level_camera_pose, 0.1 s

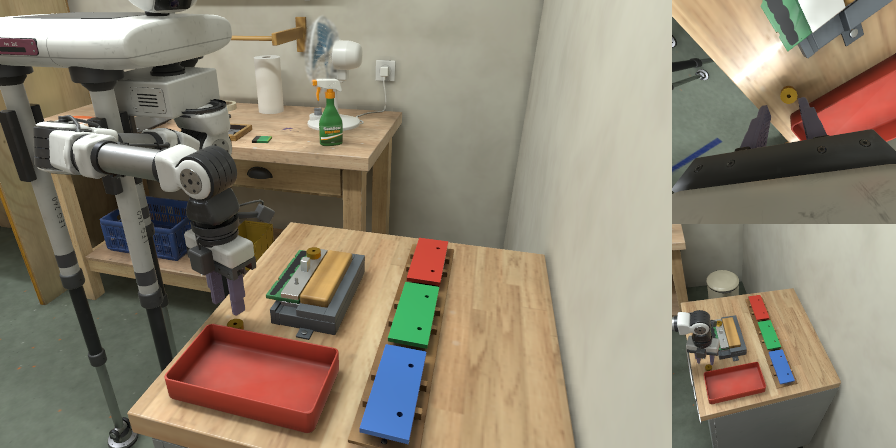R -185 462 632, 1 100 0, 78 0 -63, 40. Base. Camera 522, -1 46 89, 100 2 0
R454616408501600500578500437040 B500500500

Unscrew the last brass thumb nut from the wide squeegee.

R454614408501600501578500437040
